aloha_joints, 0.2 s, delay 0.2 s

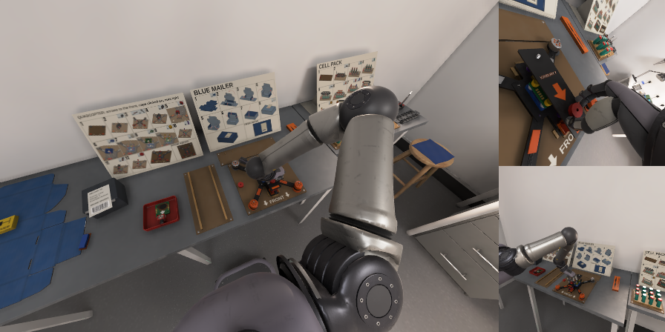R joints 121 39 26 123 70 75 -22, 403 -247 73, -1 0 -100, 22 -97 0, 31, tips 13 17 104, 20 61 106, 5 61 106, -8 34 56. Torso joints 813. Base. Head -22 55. Camera 118 -28 665, 53 -21 -82, -38 -93 0
[2.107, 0.688, 0.449, 2.139, 1.215, 1.306, -0.392, 0.38, 0.013, 0.017, 0.104, 0.020, 0.061, 0.106, 0.005, 0.061, 0.106, -0.008, 0.034, 0.056, 0.813, 0.000, 0.000, 0.000, -0.385, 0.961]

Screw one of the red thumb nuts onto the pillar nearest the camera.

[2.423, 0.860, -0.012, 2.341, 0.345, 0.759, -0.959, 0.39, 0.013, 0.017, 0.104, 0.020, 0.060, 0.105, 0.005, 0.062, 0.106, -0.009, 0.034, 0.056, 0.812, 0.000, 0.000, 0.000, -0.385, 0.961]
